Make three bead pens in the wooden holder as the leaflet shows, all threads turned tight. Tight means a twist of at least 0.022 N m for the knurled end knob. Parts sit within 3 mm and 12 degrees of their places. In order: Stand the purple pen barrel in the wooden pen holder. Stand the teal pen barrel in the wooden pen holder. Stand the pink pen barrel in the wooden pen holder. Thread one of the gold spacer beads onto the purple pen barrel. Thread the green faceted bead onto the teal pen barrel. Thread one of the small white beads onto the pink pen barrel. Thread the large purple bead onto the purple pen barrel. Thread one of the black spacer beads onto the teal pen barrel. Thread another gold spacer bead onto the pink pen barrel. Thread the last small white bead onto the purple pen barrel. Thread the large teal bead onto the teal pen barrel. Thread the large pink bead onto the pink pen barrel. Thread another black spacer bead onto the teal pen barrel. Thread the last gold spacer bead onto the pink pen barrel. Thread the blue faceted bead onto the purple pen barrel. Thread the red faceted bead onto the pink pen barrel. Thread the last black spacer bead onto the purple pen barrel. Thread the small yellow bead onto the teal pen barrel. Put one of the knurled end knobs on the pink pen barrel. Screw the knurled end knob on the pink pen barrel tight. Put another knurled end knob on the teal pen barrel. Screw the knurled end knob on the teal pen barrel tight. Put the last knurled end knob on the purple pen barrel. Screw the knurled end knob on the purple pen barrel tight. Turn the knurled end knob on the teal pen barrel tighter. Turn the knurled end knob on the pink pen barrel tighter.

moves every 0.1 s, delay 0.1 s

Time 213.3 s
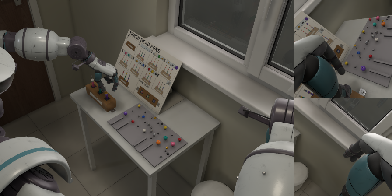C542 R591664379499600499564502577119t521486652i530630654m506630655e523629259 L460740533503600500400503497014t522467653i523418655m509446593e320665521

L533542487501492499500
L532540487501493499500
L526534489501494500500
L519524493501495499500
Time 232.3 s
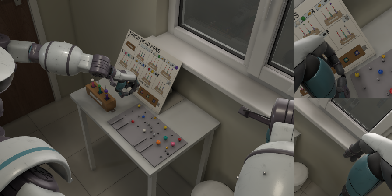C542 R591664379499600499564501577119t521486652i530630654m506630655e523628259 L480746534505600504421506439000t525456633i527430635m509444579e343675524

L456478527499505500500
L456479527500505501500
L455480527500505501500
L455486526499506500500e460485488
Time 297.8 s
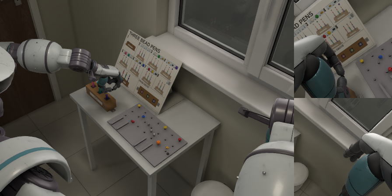C542 R591664379499600499564501577119t521486652i530630654m506630655e523628259 L461737532505600504419506441000t525456633i527430636m509445580e322676520

L465491544
L465497542500501500500
L471501535
L479503526t500497500i501504497
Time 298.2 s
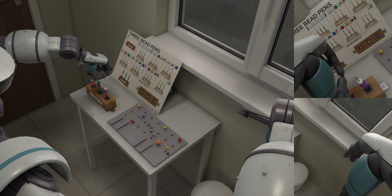C542 R591664379499600499564501577119t521486652i530630654m506630655e523628259 L447733550505600503419506442000t525456633i527430636m509445580e309670516

L489503513
hold
hold
hold
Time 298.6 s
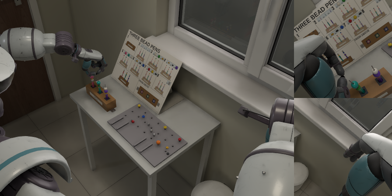C542 R591664379499600499564501577119t521486652i530630654m506630655e523628259 L441734557505600503419506442000t525457634i527430635m509445580e306669515

L500500500
hold
L501502500
L502504499
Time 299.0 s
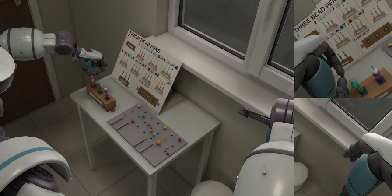C542 R591664379499600499564501577119t521486652i530630654m506630655e523628259 L441734557505600503419506442000t525457634i527430635m509445580e306669515

L502506498
L501506498501500500500
L501506498
L501505498
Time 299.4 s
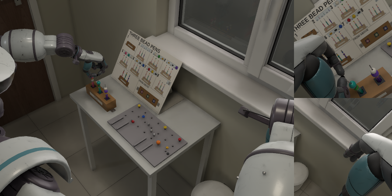C542 R591664379499600499564501577119t521486652i530630654m506630655e523628259 L442736556505600504419506442000t525457634i527430635m509445580e306670515

L501505499
L500505499
L500504500
L500503500
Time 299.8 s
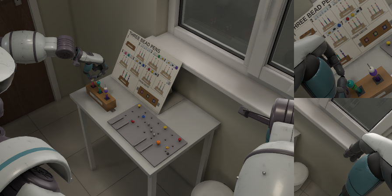C542 R591664379499600499564501577119t521486652i530630654m506630655e523628259 L442738556505600504419506442000t525457634i527430635m509445580e306671515

L500502500
L500502500
L500502500
L500502500
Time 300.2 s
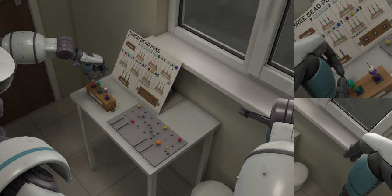C542 R591664379499600499564501577119t521486652i530630654m506630655e523628259 L442739556505600504419506442000t525457634i527430635m509445580e306671515

L500502500
L500502500
L500503500
L500504500t500496498
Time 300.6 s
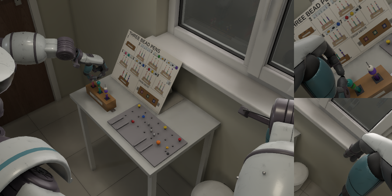C542 R591664379499600499564501577119t521486652i530630654m506630655e523628259 L442740556505600504419506442000t525457634i527430635m509445580e307672515

hold
hold
hold
L501507500
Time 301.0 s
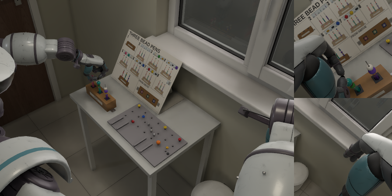C542 R591664379499600499564501577119t521486652i530630654m506630655e523628259 L442741556505600504419506442000t525457634i527430635m509445580e307672515

L501513500500501500500t499497498i500502499e503501501
L501512500t500499500i500501500
L500504500500500500500t500501500i500499500
hold
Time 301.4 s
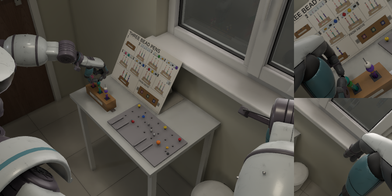C542 R591664379499600499564501577119t521486652i530630654m506630655e523628259 L442744556505600504418506443000t524457634i527430635m509445580e307672515

Lt500502500i500499500
Lt500503500i499496500m500501504
Lt500503500i499494500m500500507
Lm500501509
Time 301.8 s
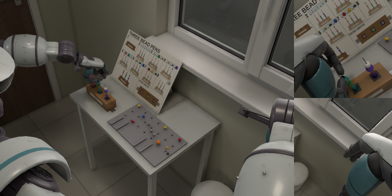C542 R591664379499600499564501577119t521486652i530630654m506630655e523628259 L442744556505600504418506442001t524459634i527428635m509445580e307672515

Lm500500508
Lm500500506
Lm500500503
Lm500500502
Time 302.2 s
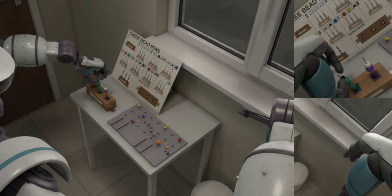C542 R591664379499600499564501577119t521486652i530630654m506630655e523628259 L442744556505600504418506442006t524461634i526423635m509446592e307672515

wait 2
L500488500i500499500
L502477498500501500500
L513472489500506500500
L524479477500512500500
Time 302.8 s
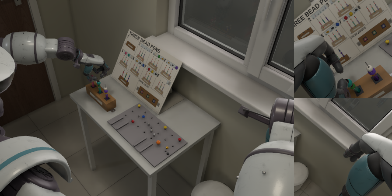C542 R591664379499600499564501577119t521486652i530630654m506630655e523628259 L443738555505600504418506443006t524461634i526422635m509446593e307671515

L534489468499517500500
L537498465499519500500e526502510
L539506465499520500500e531503511
L538511465500520500500
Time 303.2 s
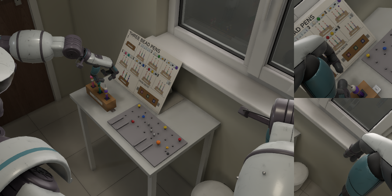C542 R591664379499600499564502577119t521486652i530630654m506630655e523628259 L456735542505600502407506464006t524461634i526422635m509446593e314671518

L537515464500519500500
L537516463500519500500
L537517464499520500500e537511507
L538517464499520500500e539510506
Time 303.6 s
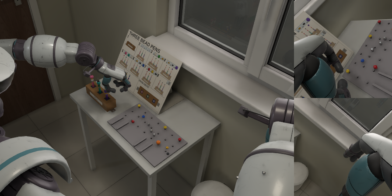C542 R591664379499600499564502577119t521486652i530630654m506630655e523628259 L471741528505600501401505491006t524461634i526422635m509446593e328675521

L538517465500519500500e541512504
L538516464500519500500e542514502
L537516464499519500500e544514501
L537516464499520499500e545515499
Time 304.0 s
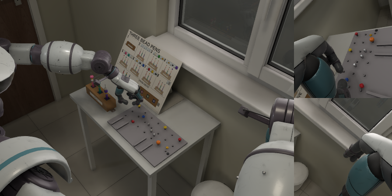C542 R591664379499600499564502577119t521486652i530630654m506630655e523628259 L487748513505600499402505519006t524461634i526422635m509446593e345680523

L538517464500520499500e547515496
L538517464500519500500e549516493
L538517464500519500500e551516491
L537517464500519500500e551516489
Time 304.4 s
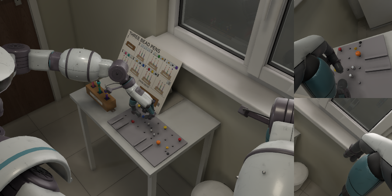C542 R591664379499600499564501577119t521486652i530630654m506630655e523628259 L502755498504600497411505545006t524461634i526422635m509446593e365686522

L537516464500520500500e552516486
L538516464500520500500e554515482
L538516464500519500500e555514479
L536515465500518500500e553512477
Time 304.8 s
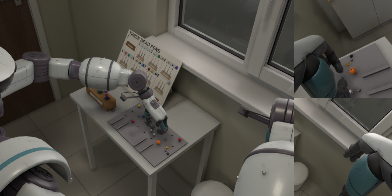C542 R591664379499600499564502577119t521486652i530630654m506630655e523629259 L517762483503600496427505568006t524461634i526422635m509446593e386693516

L530512471500515500500e544510479
L522509479500511500500e532506483
L511505490500506499500
L503502496
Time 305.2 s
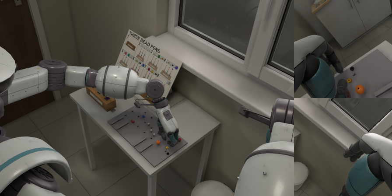C542 R591664379499600499564502577119t521486652i530630654m506630655e523629259 L528766472502600495442506581006t524461634i526422635m509446593e405697507

L500500500
hold
L500501500
L501506498
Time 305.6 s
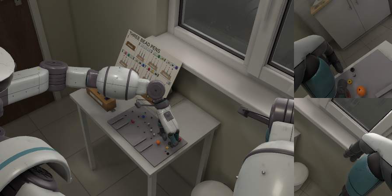C542 R591664379499600499564501577119t521486652i530630654m506630655e523628259 L529766472503600495443506582006t524461634i526422635m509446593e406697506

L501512497501499501500
L501516497
L501516499
L500515500
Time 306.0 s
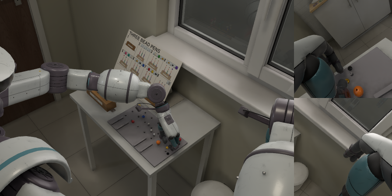C542 R591664379499600499564501577119t521486652i530630654m506630655e523628259 L529771471502600495442505581006t524461634i526422635m509446593e407699505

L500512500
L500508500
hold
L500500501
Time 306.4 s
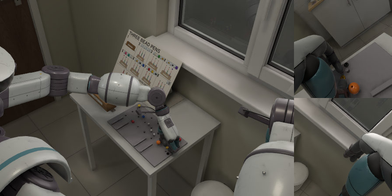C542 R591664379499600499564501577119t521486652i530630654m506630655e523628259 L529776471502600495442505581006t524461634i526422635m509446593e407702504

Lt500501500
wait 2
Lt500496500i500503500
Lt500495500i501505500
hold
Lt500496500i501505500
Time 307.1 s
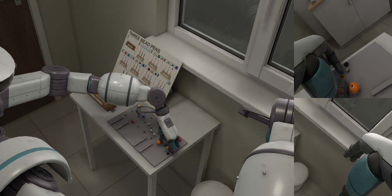C542 R591664379499600499564501577119t521486652i530630654m506630655e523628259 L529776471502600496442505581003t524459634i527425635m509446593e407702504

Li500505500
Lt500497499i500505500
Lt500501499i500500499
Lt500499498i500502498m500500499
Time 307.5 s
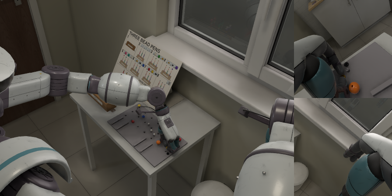C542 R591664379499600499564501577119t521486652i530630654m506630655e523628259 L529775471502600496442505581000t524456634i527429636m509446593e407702504

L500501500t501497498i501503498m500501496
L500501500
L500501500m500500496
L500502500t500496499m500500496
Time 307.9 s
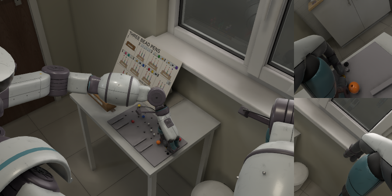C542 R591664379499600499564501577119t521486652i530630654m506630655e523628259 L529776471502600496442505581000t524456633i527430635m509447590e407702504

Lm500500496
L500501499m500500496
hold
Li500504498m500500496
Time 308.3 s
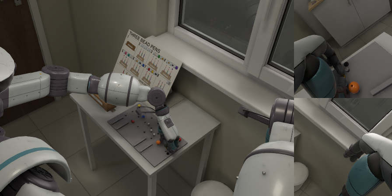C542 R591664379499600499564501577119t521486652i530630654m506630655e523628259 L529776471502600496442505581000t524456633i528429635m509446585e407702503

L500501500
hold
Lm500498498
L500498500
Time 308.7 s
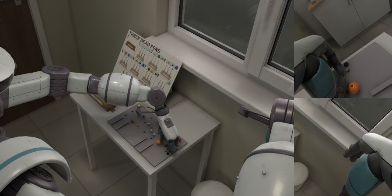C542 R591664379499600499564501577119t521486652i530630654m506630655e523628259 L529776471502600496442505581000t524456633i527429635m509446581e407702503

L500494500
L500489500
L500485500
L494480506500499500500
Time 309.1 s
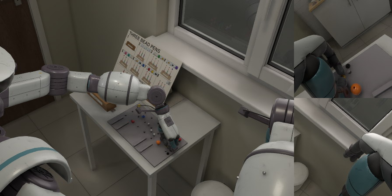C542 R591664379499600499564501577119t521486652i530630654m506630655e523628259 L529773471502600496442505581000t524456634i527430635m509444580e407701504

L484476516500496500500
L473475528499493500500e465485522
L465478535499491500500e456486523
L461481539499491500500e452487522
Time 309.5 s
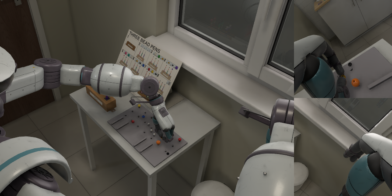C542 R591664379499600499564501577119t521486652i530630654m506630655e523628259 L522763479503600496437505577000t524456634i527430635m509444580e399697510

L461483538499491500500e451489519
L462482539500490500500e452488516
L462481539500490500500e453487513
L461482539499490501500e453487511
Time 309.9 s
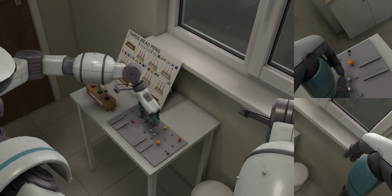C542 R591664379499600499564501577119t521486652i530630654m506630655e523628259 L506756495504600497426505568000t524456634i527430635m509444580e379692518

L461483539499490501500e455487509
L461482539500490500500e455487507
L462481540500490500500e456486505
L461482539499490500500e458487503
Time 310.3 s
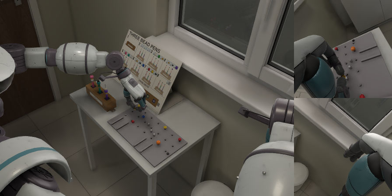C542 R591664379499600499564501577119t521486652i530630654m506630655e523628259 L490748511505600497418506556000t524456634i527430635m509444580e360686522

L461483539499491501500e459487501
L461482539500491501500e460486500
L462482539500490500500e461487498
L461482539500490500500e462487497
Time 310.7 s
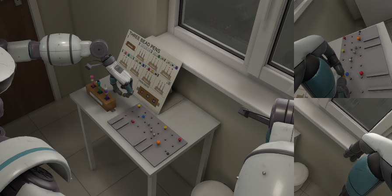C542 R591664379499600499564501577119t521486652i530630654m506630655e523628259 L474741527505600497411506545000t524456634i527430635m509444580e343681523

L461483539500490500500e465487496
L461486540500490501500e467488495
L461489540500490500500e468489494
L460493540500490500500e470491493
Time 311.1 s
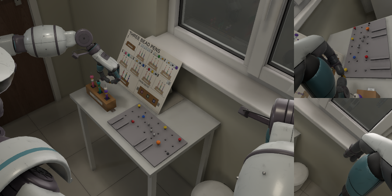C542 R591664379499600499564501577119t521486652i530630654m506630655e523628259 L458734543505600498405506531000t524456634i527430635m509444580e328676521

L459497541500490500500e471493492
L459499541500490500500e474494492
L459502541500490501500e476495492
L464502537500491501500e481496493
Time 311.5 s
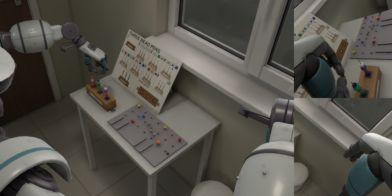C542 R591664379499600499564501577119t521486652i530630654m506630655e523628259 L442733559506600498402506517000t524456634i527430635m509444580e316673518

L472503528500493500500e486497495
L482502517501496500500
L492501508
L498500502
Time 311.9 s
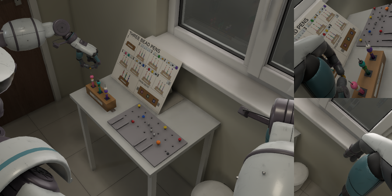C542 R591664379499600499564501577119t521486652i530630654m506630655e523629259 L432734569506600499401506509000t524456634i527430635m509444580e309671516

hold
hold
L500501499
L500503499500499500500
L501505498
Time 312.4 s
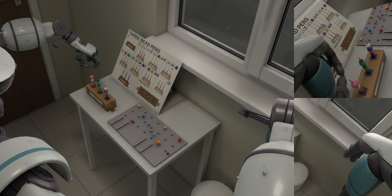C542 R591664379499600499564501577119t521486652i530630654m506630655e523629259 L431734570506600499401506509000t524456634i527430635m509444580e309671516

L501506498
L501506498
L500505498
L500505498
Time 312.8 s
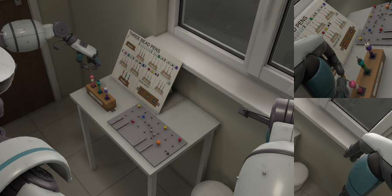C542 R591664379499600499564501577119t521486652i530630654m506630655e523629259 L431736569506600499401506508000t524456634i527430635m509444580e309672516

L500505499
L500505500
L500503500
L500503500
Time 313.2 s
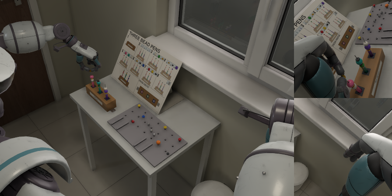C542 R591664379499600499564501577119t521486652i530630654m506630655e523629259 L431738569506600499401506508000t524456634i527430635m509444580e309673516

L500503500
L500503500
L500503500
L500503500
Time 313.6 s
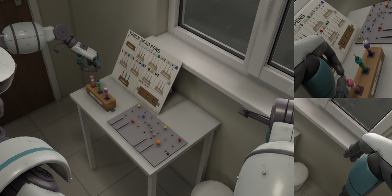C542 R591664379499600499564501577119t521486652i530630654m506630655e523629259 L431739569506600499401506508000t524456634i527430635m509444580e309673516

L500504500
L501503500
hold
hold
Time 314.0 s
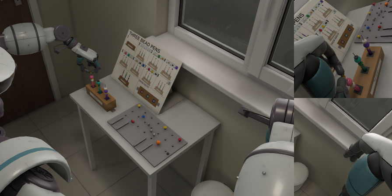C542 R591664379499600499564501577119t521486652i530630654m506630655e523629259 L431741569506600499401506508000t524456634i527430635m509444580e309674516

hold
L500506500
L500512501t501497499i501503499
L500511501t500499500i500501500
Lt500501500i500499500
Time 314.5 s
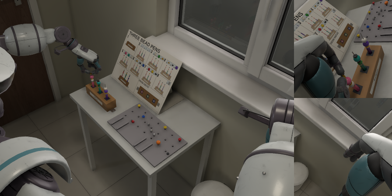C542 R591664379499600499564501577119t521486652i530630654m506630655e523629259 L432743569506600499401506508000t524456634i527430635m509444580e310675516

hold
L500500499t500502500i500498500
Lt500504500i499495500m500501505
Li499495500m500500507
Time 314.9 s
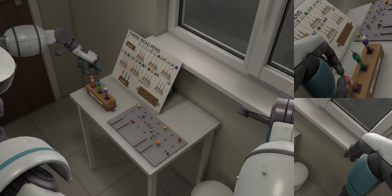C542 R591664379499600499564501577119t521486652i530630654m506630655e523629259 L432744569506600499401506508000t524457634i527429635m509444580e310675516

Lm500500507
Li500498500m500500507
Lm500501506
Lm500501505
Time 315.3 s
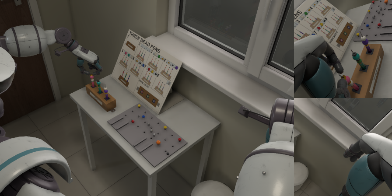C542 R591664379499600499564501577119t521486652i530630654m506630655e523629259 L432744569506600499401506508006t524460634i526424635m509445588e310675516

hold
hold
L500489500t500502500i499498500
L502478498500498500500
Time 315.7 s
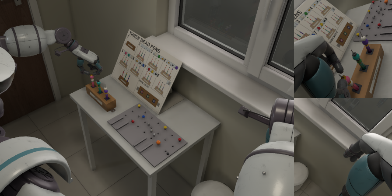C542 R591664379499600499564501577119t521486652i530630654m506630655e523629259 L432744569506600499401506508006t524461634i527423635m509446592e310675516

L514474490500494500500e500488502
L527480481500489501500i500499500e505489504
L538488473500486501500e509493505
L543496469500483500500e513498506
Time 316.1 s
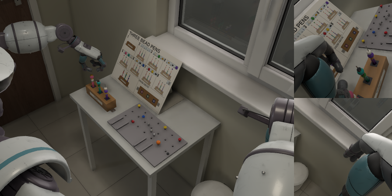C542 R590664379499600499564501577119t521486652i530630654m506630655e523628259 L439735564505600500400505498009t524462634i526421635m509446593e310671516

L545500467500482499500e518500507
L545501467500482499500e523502508
L545502467501482500500
L545506467501482500500
